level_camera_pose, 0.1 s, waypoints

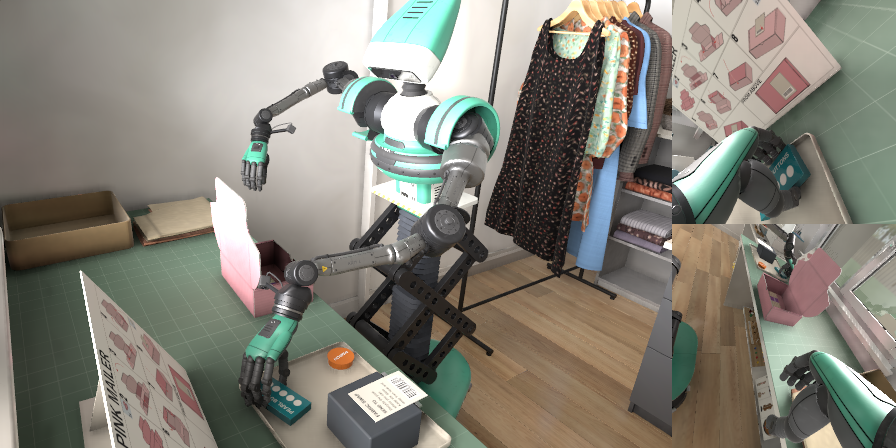R -232 541 1600, 1 100 0, -13 1 -99, 51, tips 15 14 125, 21 80 125, 4 80 125, -12 80 122, -27 82 109. L -102 659 757, 18 97 -18, 71 0 71, 54, tips 17 -19 124, 22 -94 126, 3 -83 125, -13 -82 122, -27 -85 109. Base. Camera 1440, 1 39 92, 100 -3 0
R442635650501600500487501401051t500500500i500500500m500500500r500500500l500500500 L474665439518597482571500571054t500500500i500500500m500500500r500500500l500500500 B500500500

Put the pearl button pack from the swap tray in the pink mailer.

R442635650501600501487501401051i501501500 L476646441518597481571501571036t499478495i499517500m501514497r500504499l500504500 B501500500
